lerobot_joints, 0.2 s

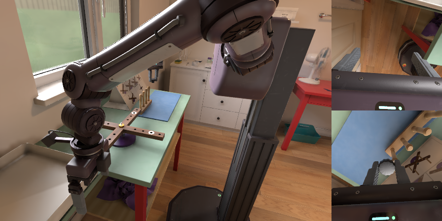R joints 108 68 -118 97 -78 5 -15, 462 -395 180, 1 0 -100, 73 69 0, 32. L joints -38 118 9 100 -54 16 117, 423 463 156, 0 0 -100, 0 -100 0, 110. Torso joints 771. Base. Camera 212 782 568, 11 -89 -45, -98 -16 7
{"right_j1.pos": 108.1, "right_j2.pos": 68.1, "right_j3.pos": -118.1, "right_j4.pos": 97.0, "right_j5.pos": -77.6, "right_j6.pos": 4.9, "right_j7.pos": -15.5, "right_grip.pos": 29, "left_j1.pos": -38.1, "left_j2.pos": 118.0, "left_j3.pos": 8.6, "left_j4.pos": 99.6, "left_j5.pos": -54.2, "left_j6.pos": 16.3, "left_j7.pos": 116.5, "left_grip.pos": 100, "t1.pos": 770.7, "forward.pos": 0.0, "left.pos": 0.0, "turn_left.pos": 0.0}

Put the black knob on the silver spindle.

{"right_j1.pos": 110.9, "right_j2.pos": 62.4, "right_j3.pos": -119.1, "right_j4.pos": 100.8, "right_j5.pos": -77.6, "right_j6.pos": 7.1, "right_j7.pos": -27.0, "right_grip.pos": 0, "left_j1.pos": -37.7, "left_j2.pos": 118.0, "left_j3.pos": 8.5, "left_j4.pos": 99.6, "left_j5.pos": -54.4, "left_j6.pos": 16.4, "left_j7.pos": 116.5, "left_grip.pos": 100, "t1.pos": 769.0, "forward.pos": 0.0, "left.pos": 0.0, "turn_left.pos": 0.0}
